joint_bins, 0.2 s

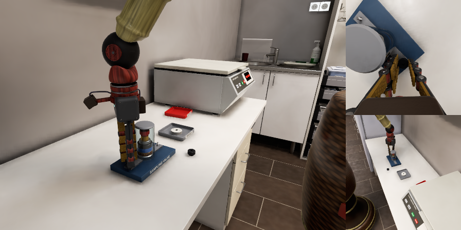R joints 38 35 37 75 -3 33 150, 513 -382 802, -3 -2 -100, 9 100 -2, 23. Torso joints 263. Base. Camera 620 134 1112, -39 -86 -34, -91 40 2

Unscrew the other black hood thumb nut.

128 127 127 130 130 126 34 36 128 128 128 128
